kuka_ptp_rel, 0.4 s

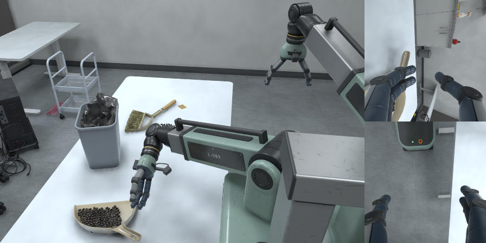R joints -28 113 180 0 -113 -62, 536 94 346, 0 0 -100, 0 100 0, 126, tips 0 -75 146, 12 74 147, -12 74 147. L joints 56 74 48 -59 -109 -63, 74 562 134, -92 7 -38, -37 3 93, 35, tips 0 27 146, 12 -25 147, -12 -25 147. Torso joints 598. Camera -549 305 832, 83 14 -53, 16 -99 -1

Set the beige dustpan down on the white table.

R: PTP_REL {A1 0.03, A2 0.22, A3 0.7, A4 0.00, A5 -0.22, A6 -0.03}
L: PTP_REL {A1 -0.03, A2 0.28, A3 -1.0, A4 -0.07, A5 -0.17, A6 -0.23}
L: GRIP(34.9)
SET_torso({t1 -33.1})
